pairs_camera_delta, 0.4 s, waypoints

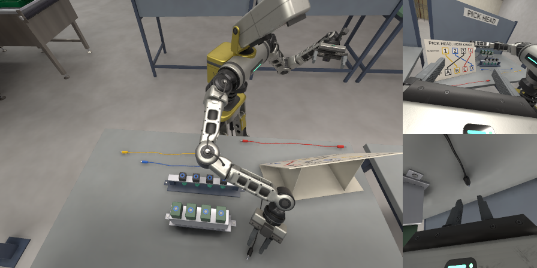R 194 399 648, -36 90 25, 82 43 -36, 34. L 595 -334 851, -43 77 -47, -90 -32 30, 110. Base. Camera 842, -5 -60 -80

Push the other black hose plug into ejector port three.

R: position x=-3 y=+44 z=+42 rotation rx=-0.1 ry=-0.2 rz=-0.8 | L: position x=+0 y=+0 z=+0 | base forward=+0 left=+0 turn_left=+0.0
